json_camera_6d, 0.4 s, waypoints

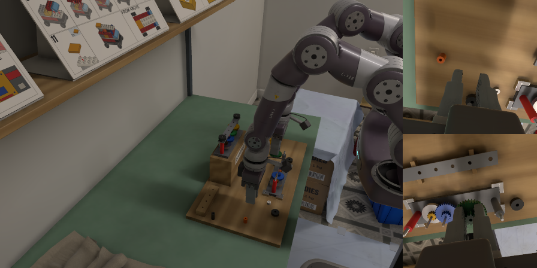R 260 55 1152, 1 84 55, 39 -50 77, 13. L 155 192 1006, 1 84 54, 39 -51 77, 21. Base. Camera 789, -1 -84 -54
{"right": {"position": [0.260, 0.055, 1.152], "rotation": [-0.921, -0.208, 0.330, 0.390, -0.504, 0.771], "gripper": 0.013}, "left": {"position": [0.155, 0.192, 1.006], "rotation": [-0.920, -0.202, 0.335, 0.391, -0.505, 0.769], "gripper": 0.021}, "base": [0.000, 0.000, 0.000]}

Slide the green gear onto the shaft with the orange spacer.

{"right": {"position": [0.261, 0.062, 1.134], "rotation": [-0.922, -0.208, 0.328, 0.388, -0.499, 0.775], "gripper": 0.000}, "left": {"position": [0.130, 0.238, 0.988], "rotation": [-0.923, -0.209, 0.322, 0.384, -0.500, 0.776], "gripper": 0.021}, "base": [0.000, 0.000, 0.000]}
